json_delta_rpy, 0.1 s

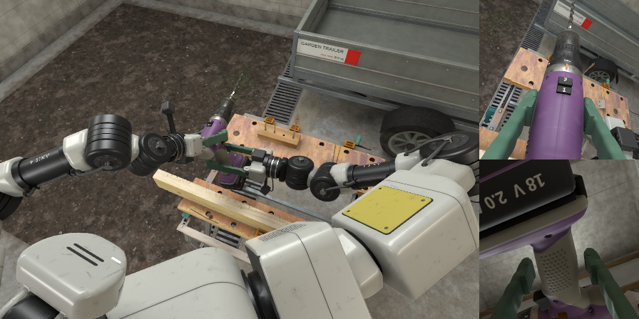R 539 -258 247, 64 77 -9, -74 64 20, 68. L 556 -260 322, 47 -64 -61, -60 -74 31, 55. Camera 52 -193 948, 53 -15 -83, -35 -94 -6

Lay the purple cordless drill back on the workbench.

{"right": {"position": {"x": -0.1, "y": -0.1, "z": 0.0}}, "left": {"position": {"x": -0.1, "y": -0.1, "z": 0.0}, "grip": 0.36}}
